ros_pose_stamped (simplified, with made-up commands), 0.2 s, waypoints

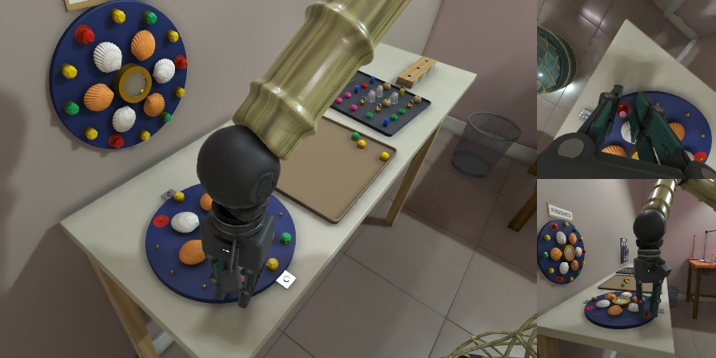R 742 168 49, 0 1 -100, 100 1 0, 23. Base. Camera 630 418 523, 21 -70 -69, -93 -35 6
pose: {position: {x: 0.7421, y: 0.1675, z: 0.0486}, orientation: {x: -0.705, y: -0.710, z: -0.003, w: 0.002}}
gripper: {position: 0.0231}
base: {forward: 0.0000, left: 0.0000, turn_left: 0.000}

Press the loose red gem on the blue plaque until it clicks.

pose: {position: {x: 0.7420, y: 0.1674, z: 0.0486}, orientation: {x: -0.704, y: -0.710, z: -0.004, w: 0.003}}
